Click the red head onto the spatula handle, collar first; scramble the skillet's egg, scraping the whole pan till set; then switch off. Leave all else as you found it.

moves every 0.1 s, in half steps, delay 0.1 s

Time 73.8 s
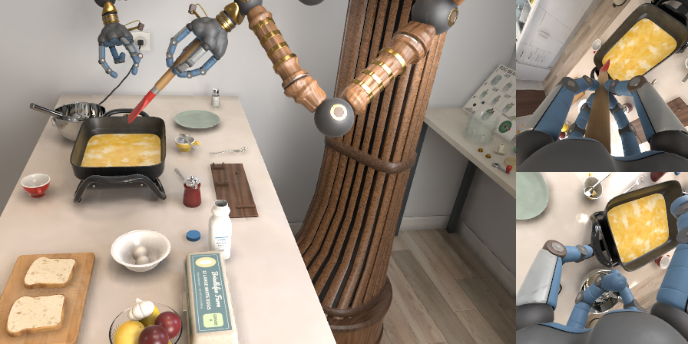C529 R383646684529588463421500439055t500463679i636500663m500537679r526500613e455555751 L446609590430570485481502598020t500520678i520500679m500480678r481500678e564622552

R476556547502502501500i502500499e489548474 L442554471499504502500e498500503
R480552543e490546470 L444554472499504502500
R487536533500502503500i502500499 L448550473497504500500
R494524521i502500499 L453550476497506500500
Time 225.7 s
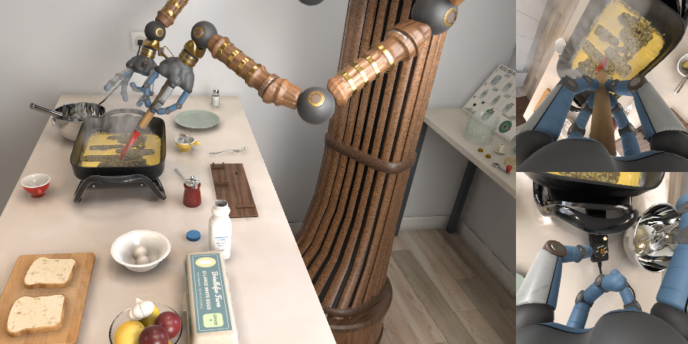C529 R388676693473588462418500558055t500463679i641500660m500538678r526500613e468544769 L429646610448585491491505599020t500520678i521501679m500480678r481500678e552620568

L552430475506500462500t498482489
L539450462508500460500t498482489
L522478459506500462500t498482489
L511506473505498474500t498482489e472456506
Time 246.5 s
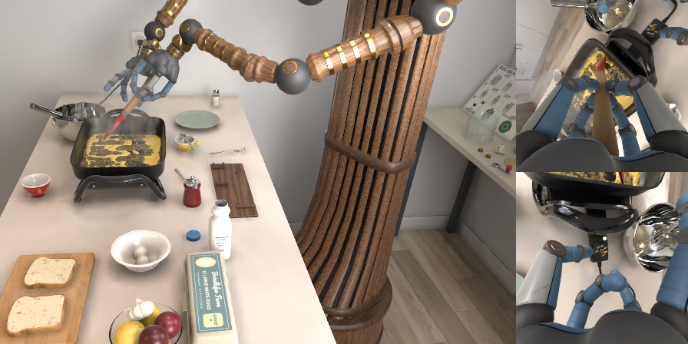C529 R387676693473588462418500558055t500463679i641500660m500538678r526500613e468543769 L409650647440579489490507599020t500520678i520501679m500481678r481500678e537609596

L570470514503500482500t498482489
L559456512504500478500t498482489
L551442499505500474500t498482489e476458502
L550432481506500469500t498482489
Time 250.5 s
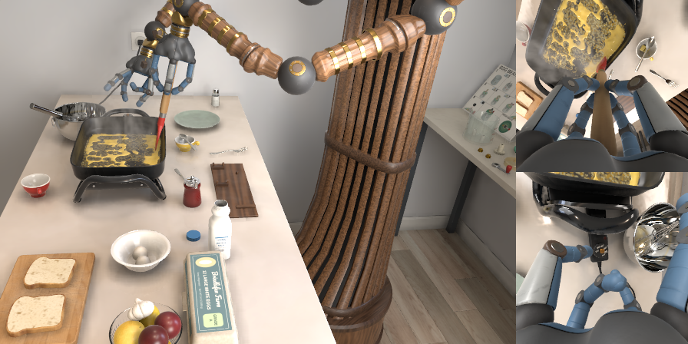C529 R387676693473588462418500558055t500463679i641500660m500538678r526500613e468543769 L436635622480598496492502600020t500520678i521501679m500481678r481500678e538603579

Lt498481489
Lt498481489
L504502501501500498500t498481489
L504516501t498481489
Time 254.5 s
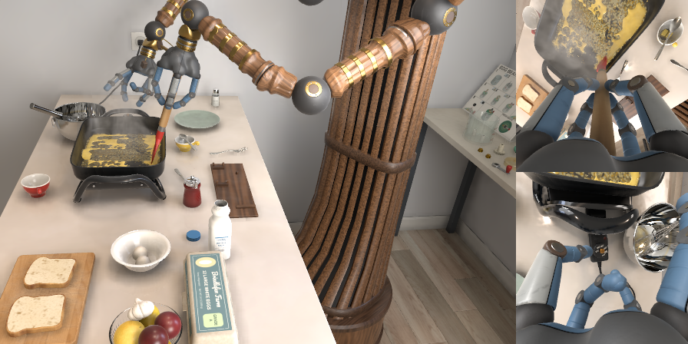C529 R387676693473588462418500558055t500463679i641500660m500538678r526500613e468544769 L440639602473596496492502600020t500520678i520501679m500480678r481500678e548612566

Lt498482489
Lt498482489
Lt498482489
Lt498482489
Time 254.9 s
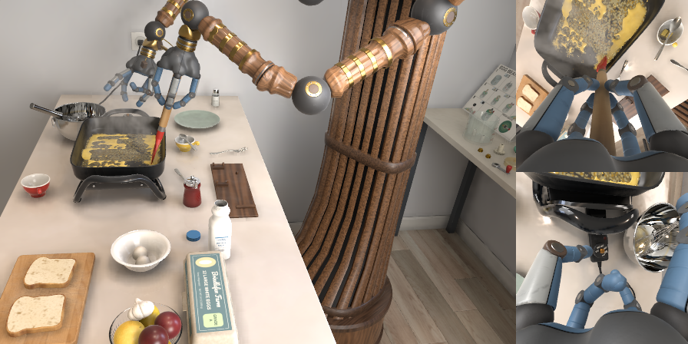C529 R387676693473588462418500558055t500463679i641500660m500538678r526500613e468544769 L440639602473596496492502600020t500520678i520501679m500480678r481500678e548612566

Lt498482489
Lt498482489
L498508499497498510500t498482489
L484524498493496525500t498482489e525530491
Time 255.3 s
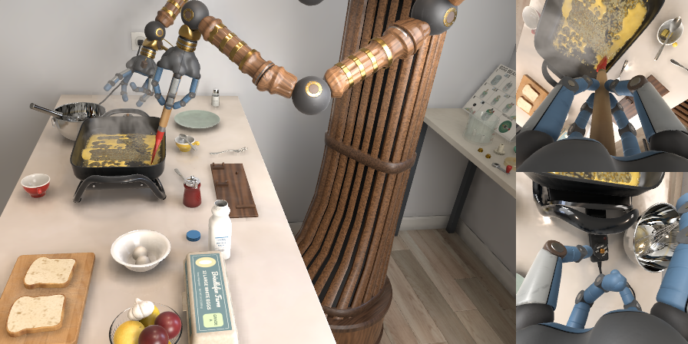C529 R387676693473588462418500558055t500463679i641500660m500538678r526500613e468544769 L440639602472596496492502600020t500520678i521501679m500480678r481500678e548612566

L469536494492498534500t498482489
L453540489491500538500t498482489
L433538486493500535500t498482489
L415530483496500528500t498482490
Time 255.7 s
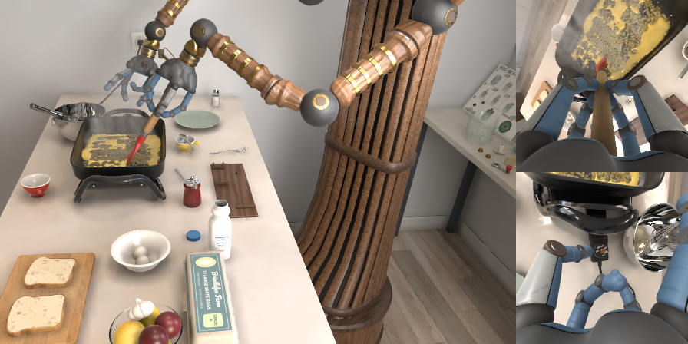C529 R388676693473588462418500558055t500463679i641500660m500538678r526500613e468544769 L430647600450586490490506599020t500520678i520501679m500480678r481500678e554620564

L408522482497500520500t498482490e473478519
L415516483496500515500t498482489e466466522
L437508474497500510500t498482489i471499482e472472516
L465504460500500507500t498482489e488484503
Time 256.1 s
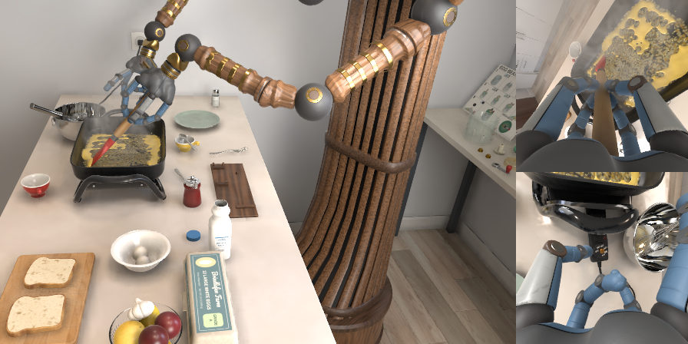C529 R387676693473588462418500558055t500463679i641500660m500538678r526500613e468544769 L410652596439578487489507599020t500520678i520501679m500480678r481500678e550618568

L497498452t498482489e503496487
L525494454500500500500t498482490e516506479
L552492475501500496500t498482490e524514475
L571486499502500491500t498482490
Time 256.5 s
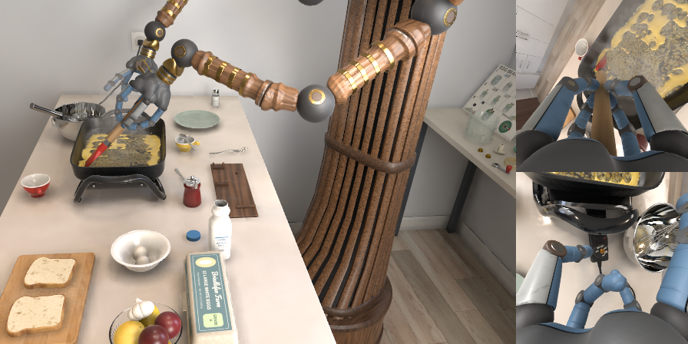C529 R387676693473588462418500558055t500463679i641500660m500538678r526500613e468543769 L411652587438577488489507599020t500520678i520501679m500480678r481500678e552618565

L586484516503500487500t498482489
L595478520503500482500t498482489
L591472519504500475500t498482489e503494487
L579464515506500466500t498482489e478466493
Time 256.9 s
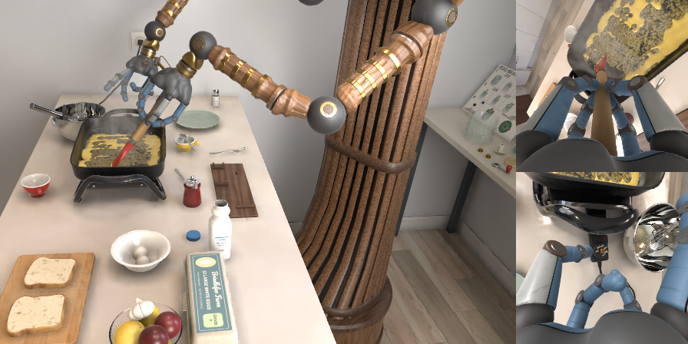C529 R388676693473588462418500558055t500463679i641500660m500538678r526500613e468544769 L430648590446583490490506599020t500520678i520501679m500480678r481500678e559624560

L560462511508500460500t498482489e458448503
L540464508508500460500t498482490i471500482e446438511
L522472494506498466500t498482490
L514480473504498475500t498482490
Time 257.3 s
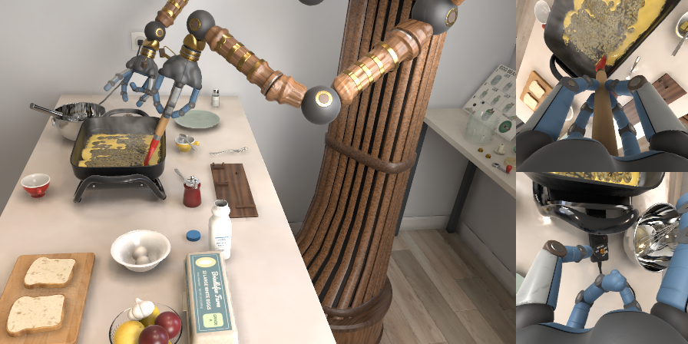C529 R387676693473588462418500558055t500463679i641500660m500538678r526500613e468544769 L441642591469595494491504600020t500520678i520501679m500480678r481500678e554616559

L512488459502500491500t498482489
L513494454498500509500t498482489
L502506464496500522500t498482489
L488520483494500528500t498482489
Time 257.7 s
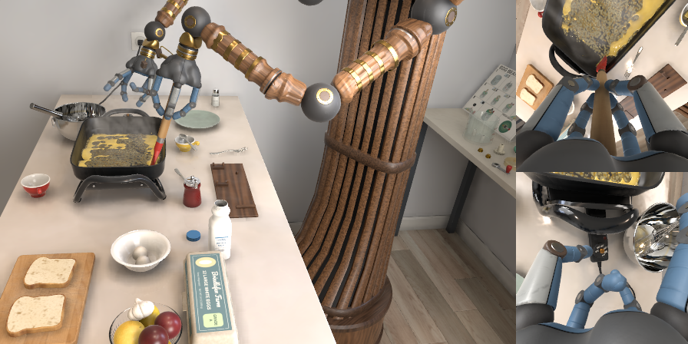C529 R387676693473588462418500558055t500463679i641500660m500538678r526500613e468544769 L443640582470595494490503599020t500520678i521501679m500480678r481500678e554613556

L472532494494500531500t498482490
L455536496493500532500t498482490e528536504
L439534491492500530500t498482490e512520507
L425528486495500524500t498482489e492502514
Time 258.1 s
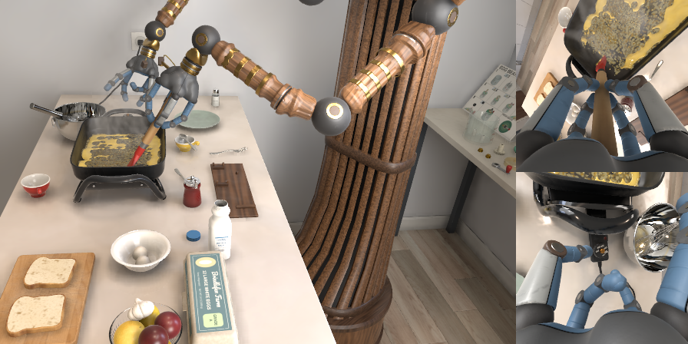C529 R388676693473588462418500558055t500463679i641500660m500538678r526500613e468544769 L434647580450586489489506599020t500520678i520501679m500480678r481500678e562622555

L422520483497500518500t498482489e475486519
L428514485499500514500t498482489e470478520
L445508490500500510500t498482489
L465504493498500506500t498482489
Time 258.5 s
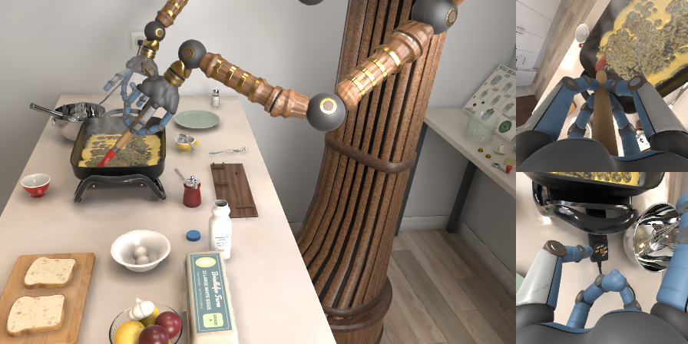C529 R387676693473588462418500558055t500463679i641500660m500538678r526500613e468544769 L417652577440579488488506599020t500520678i520501679m500480678r481500678e558621558

L490498497t498482489
L511502499500500500500t498482490
L533500503501500496500t498482490
L557490508502500494500t498482490
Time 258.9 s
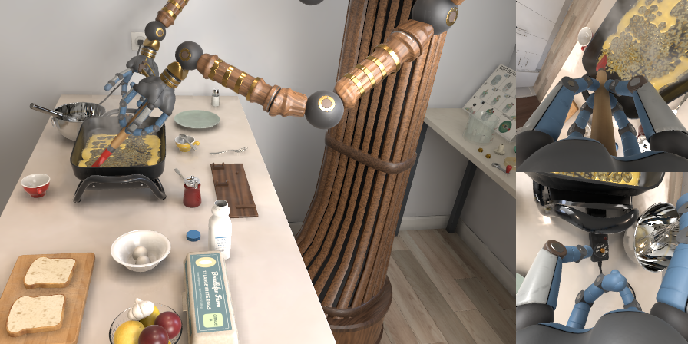C529 R388676693473588462418500558055t500463679i641500660m500538678r526500613e468544769 L416652577439579488489507599020t500520678i520501679m500480678r481500678e557620559

L575482514503500490500t498482489r529500481e522514484
L588478517502500484500t498482489e518506483
L583472516503500477500t498482490e501492488
L571468516506500469500t498482489r528500482e479472494
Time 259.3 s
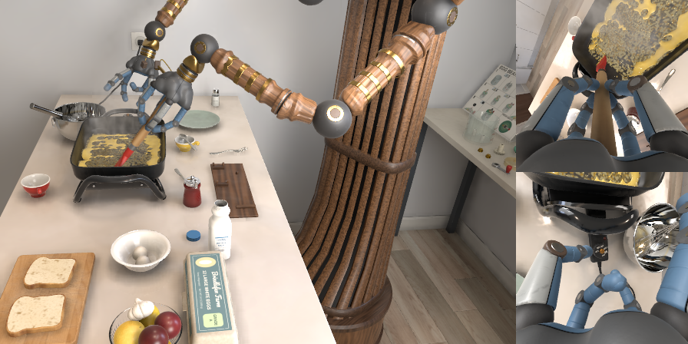C529 R388676693473588462418500558055t500463679i641500660m500538678r526500613e468544769 L432648579446584489489506599020t500520678i520501679m500480678r481500678e563624556

L551468512507500465500t498482489e463456499
L537472508507500465500t498482490e454446505
L522474517507498468500t498482490
L507476533506498472500t498482489r529500481
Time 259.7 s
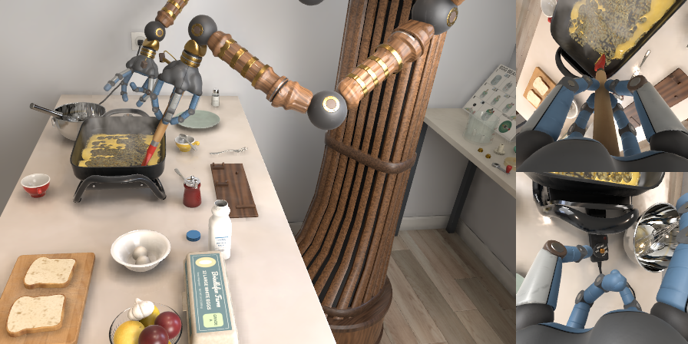C529 R387676693473588462418500558055t500463679i641500660m500538678r526500613e468544769 L442643582467594493491504599020t500520678i520501679m500480678r481500678e558618555

L500480546502500484500t498482489
L501484548498502499500t498482489
L503490532499500504500t498482489
L503494512t498482489
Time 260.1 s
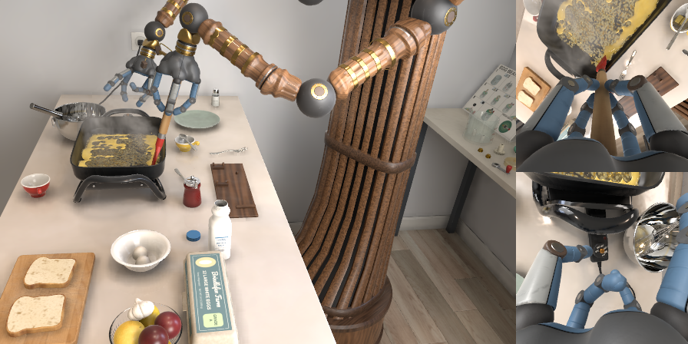C529 R387676693473588462418500558055t500463679i641500660m500538678r526500613e468544769 L442640591474597494491504600020t500520678i520501679m500480678r481500678e551612560

L504496501500500503500t498482489
Lt498482489
Lt498482489
Lt498482489
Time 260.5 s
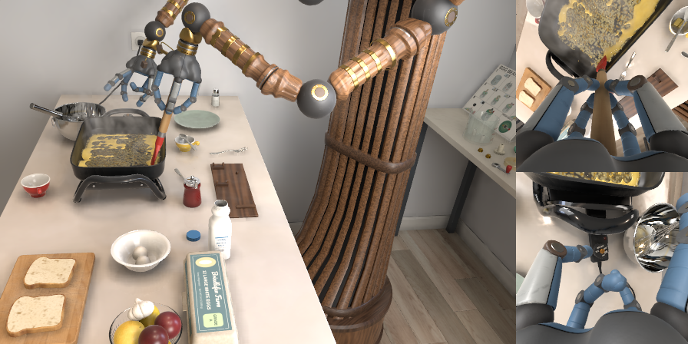C529 R387676693473588462418500558055t500463679i641500660m500538678r526500613e468544769 L442639592473596494490503599020t500520678i520501679m500480678r481500678e551612560

Lt498482489
Lt498482489
L500504500500502507500t498482489
L490520497497504520500t498482489
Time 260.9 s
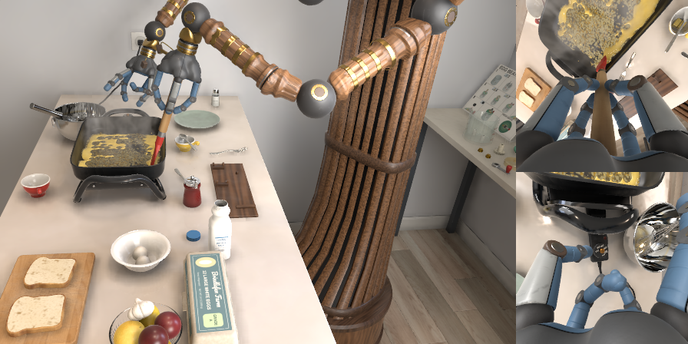C529 R387676693473588462418500558055t500463679i641500660m500538678r526500613e468544769 L442639592473596494491503600020t500520678i520501679m500480678r481500678e551612560

L475534493494502531500t498482489e532540492
L457540490495502536500t498482489e532542497
L437540487493502535500t498482490e520532507
L419534483495500529500t498482490e495508516
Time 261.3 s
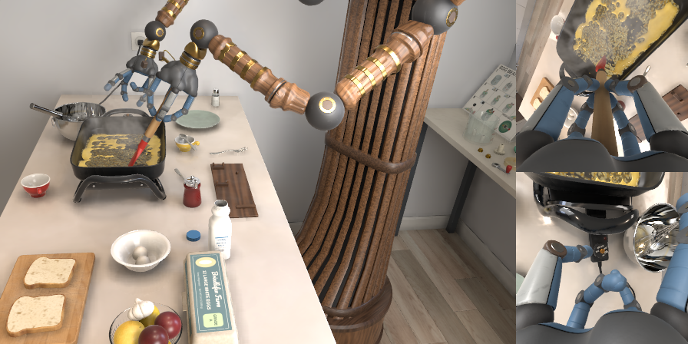C529 R388676693473588462418500558055t500463679i641500660m500538678r526500613e468544769 L433647590452587492492505600020t500520678i520501679m500480678r481500678e558620559

L409526483496500522500t498482490e476486522
L412518483498500516500t498482489e466474524
L428512492499500512500t498482489i472499483
L447506513498500509500t498482489
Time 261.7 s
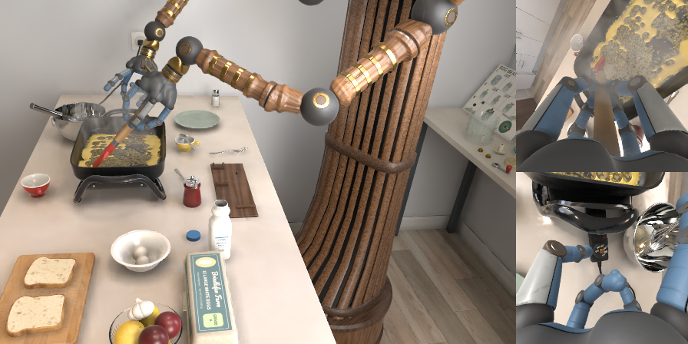C529 R387677693473588462418500558055t500463679i641500660m500538678r526500613e468544769 L413652587440579489491506599020t500520678i520501679m500481678r481500678e554619563

L472500534t498482489
L500494546t498482489
L529492545500500497500t498482489i472500483
L557490531500500493500t498482489e510510493
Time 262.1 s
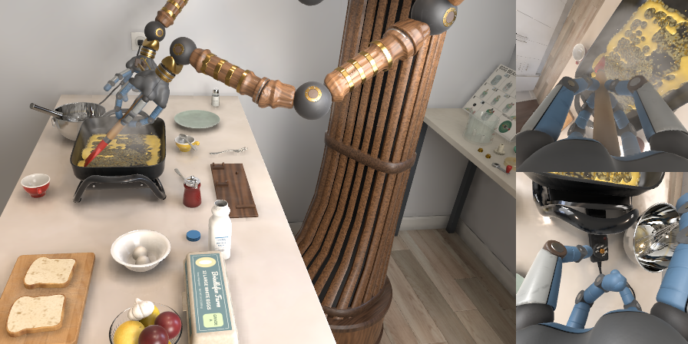C529 R387676693473588462418500558055t500463679i641500660m500538678r526500613e468544769 L408652594438578489490507599020t500520678i520501679m500481678r481500678e550617568

L579484518503500490500t498482489
L595480515505502484500t498482489
L596474516505500476500t498482489
L585466515506500469500t498482489e485476493
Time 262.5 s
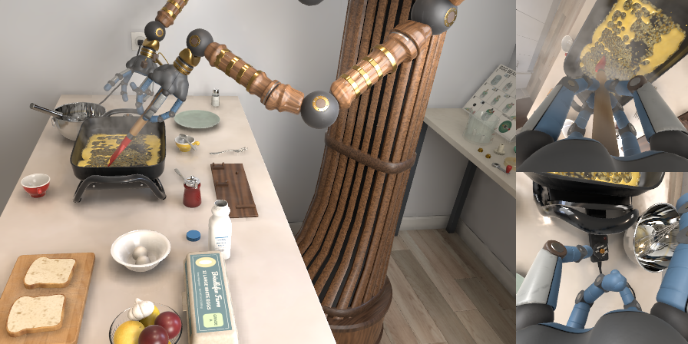C529 R388676693473588462418500558055t500463679i641500660m500538678r526500613e468544769 L426649599445583491491506599020t500520678i520501679m500481678r481500678e555622565

L565464514506500462500t498482489
L544464509506500459500t498482489
L526468512508500460500t498482489
L506476525507500468500t498482489
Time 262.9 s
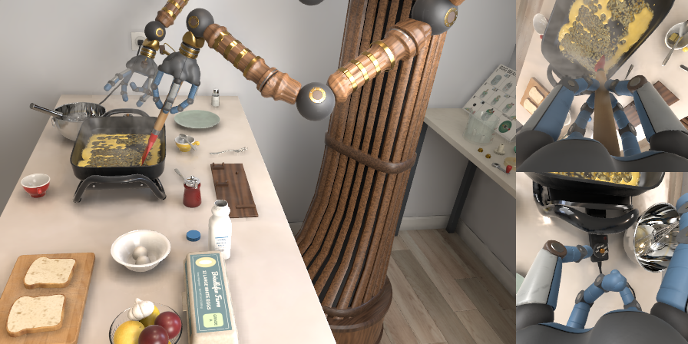C529 R387676693473588462418500558055t500463679i641500660m500538678r526500613e468544769 L439642602468595494493503600020t500520678i520501679m500481678r481500678e551616564

L495484539503500480500t498482489
L497490546498500499500t498482489
L499500537497500518500t498482489
L491516515494500531500t498483490i473500484m500525485r528500482e526536489
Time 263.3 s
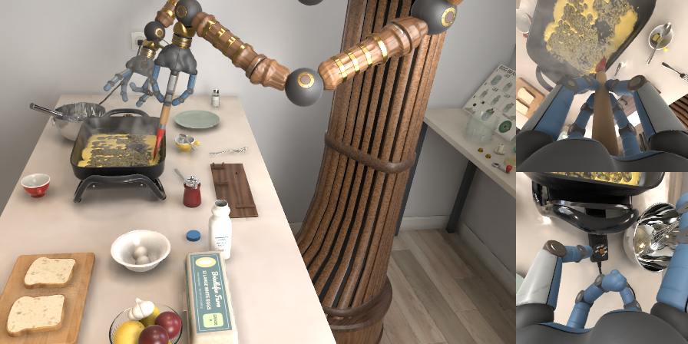C529 R387676693473588462418500558055t500463679i641500660m500538678r526500613e468544769 L438640610476597495493503600020t500521678i521501679m500481678r481500678e543608571

L477532497495500536500t498485491i476500486m500522487r524500485
L456540489494500538500t498485491m500523486r525500484
L437542487493500535500t498483490i473500484m500526484r528500482
L417536484495500529500t498481489i471499483m500527483r529500481
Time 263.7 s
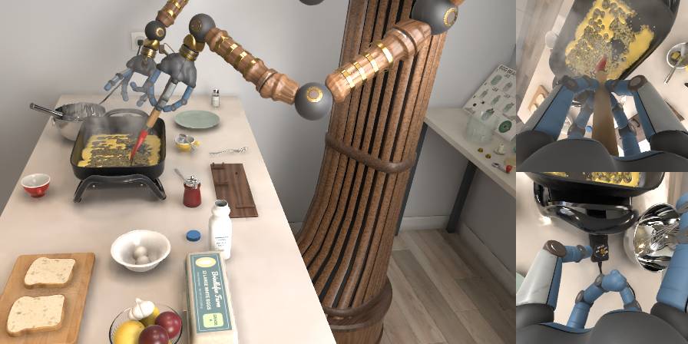C529 R388676693473588462418500558055t500463679i641500660m500538678r526500613e468543769 L429646610452587491491506599020t500521678i521501679m501481678r481500678e550618569

L408526482496502522500t498482489e480484520
L413516481498502516500t498482489e469470521
L429510491499500512500t498482489e467468530
L447504510t498482489e469470537
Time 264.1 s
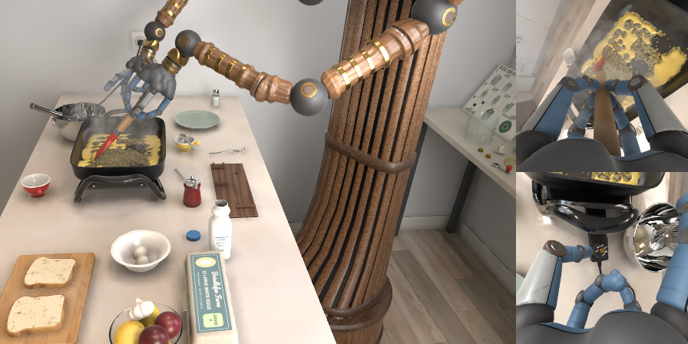C529 R387677693473588462418500558055t500463679i641500660m500538678r526500613e468544769 L409652607440579489491507599020t500521678i520501679m500481678r481500678e547616573

L470502532499500504500t498482489e472478539
L499498547t498482490i472500483e484490531
L529492545501500498500t498481489r528499482
L560488531503500492500t498481489
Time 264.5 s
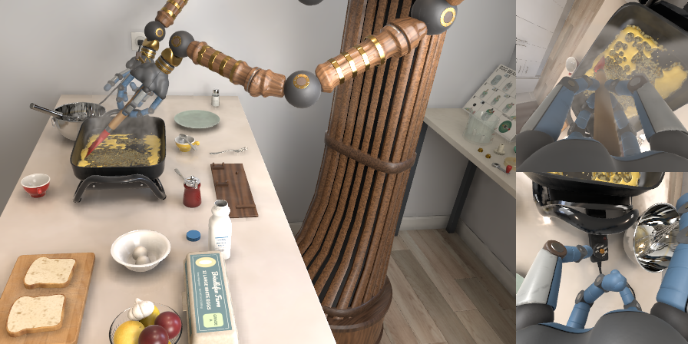C529 R387676693473588462418500558055t500463679i641500660m500538678r526500613e468543769 L405652614438578488490507599020t500521678i520501679m500481678r481500678e543613579

L582484518504502488500t498483491i474500485m500524486r526499484
L595478515504502485500t498481489i472500483m500526484r529500481e517518481
L595472515504500478500t498481489e504500485
L582466515506500466500t498482489
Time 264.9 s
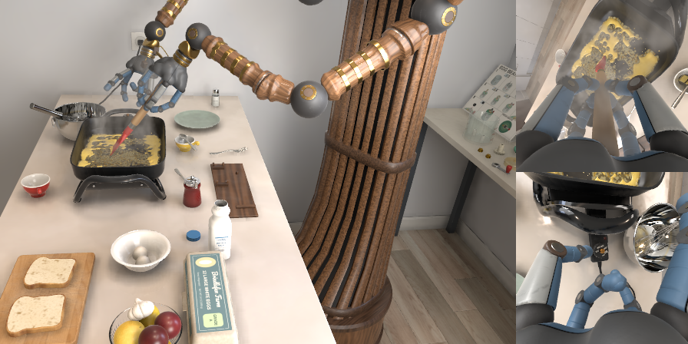C529 R388676693473588462418500558055t500463679i641500660m500538678r526500613e468543769 L423649619445583491492505599020t500520678i521501679m500481678r481500678e548619575

L563464513506500462500t498482489
L545464510508500460500t498481489
L526468512506500462500t498482489
L505476524506500466500t498482489
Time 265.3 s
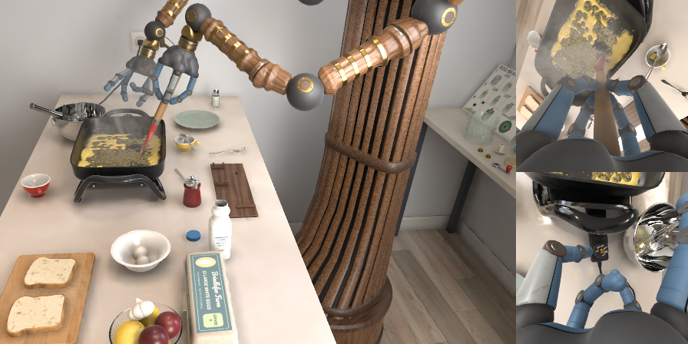C529 R387676693473588462418500558055t500463679i641500660m500538678r526500613e468544769 L435642622468595495493503600020t500520678i520501679m500481678r481500678e544613575

L494484538503500480500t498482489
L497488546500500500500t498481489
L505492539499500512500t498481489
L507494518498500509500t498482489
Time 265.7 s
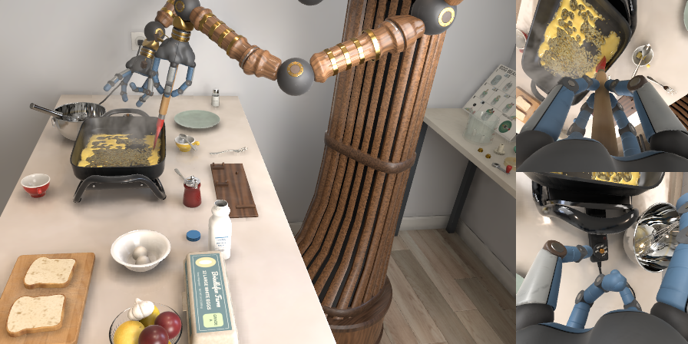C529 R387677693473588462418500558055t500463679i641500660m500538678r526500613e468544769 L434640630477597496493502600020t500520678i521501679m500481678r481500678e537605584

Lt498483490i474500485m500524486r527500483
L503496500502500501500t498482489i472500483m500526484r529500481
Lt498481489
Lt498481489
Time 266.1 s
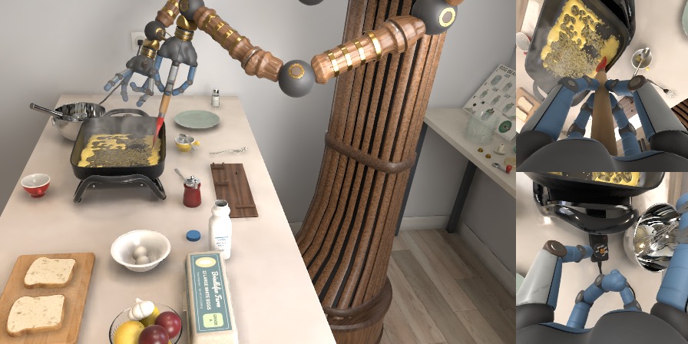C529 R388676693473588462418500558055t500463679i641500660m500538678r526500613e468543769 L435639631474596496493502600020t500520678i521501679m501481678r481500678e538607584

Lt498482489
Lt498482489
Lt498482489
Lt498482489
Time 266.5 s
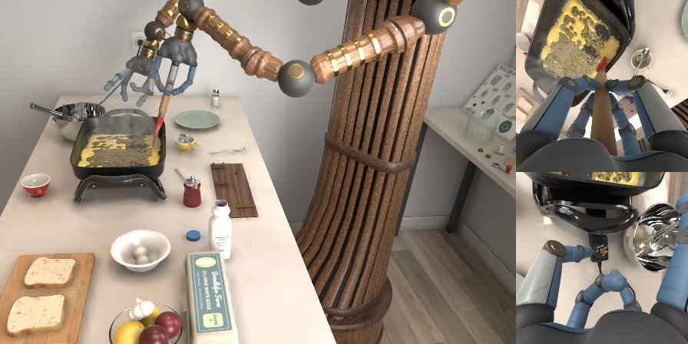C529 R387676693473588462418500558055t500463679i641500660m500538678r526500613e468543769 L435639632474596496493502600020t500520678i521501679m501481678r481500678e538607584

Lt498482489
Lt498482489
L504496501t498482489
Lt498482489
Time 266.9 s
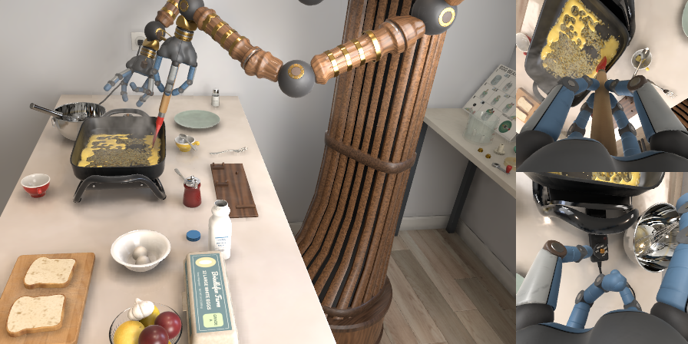C529 R387676693473588462418500558055t500463679i641500660m500538678r526500613e468543769 L434639631474596496493502600020t500520678i521501679m501481678r481500678e538607584

Lt498482489
Lt498482489
L498506499497498510500t498482489e504504495
L488522496495498526500t498482489
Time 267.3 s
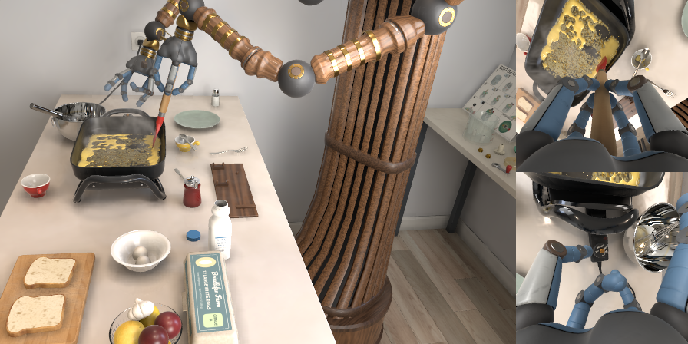C529 R387676693473588462418500558055t500463679i641500660m500538678r526500613e468543769 L434639632473596496492502600020t500520678i521501679m501481678r481500678e538607584

L473534492495500536500t498482489
L455540490495500539500t498482489
L434538487493500535500t498482489
L417532484494500528500t498482489e493498515
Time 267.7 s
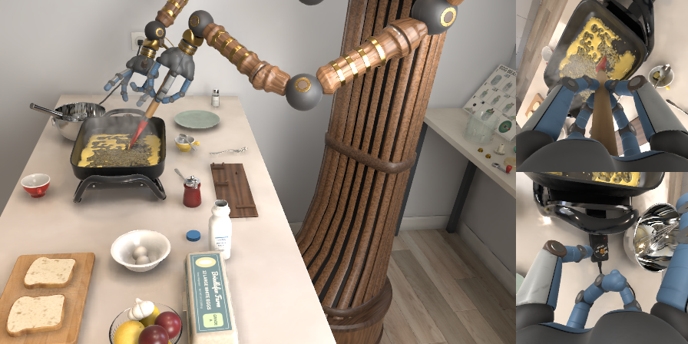C529 R388676693473588462418500558055t500463679i641500660m500538678r526500613e468543769 L425647630450586492491504599020t500520678i521501679m501481678r481500678e544615580

L409524483497500520500t498482489e479476521
L415516483498500516500t498482489
L431508495499500512500t498482489
L451504518500502507500t498482489
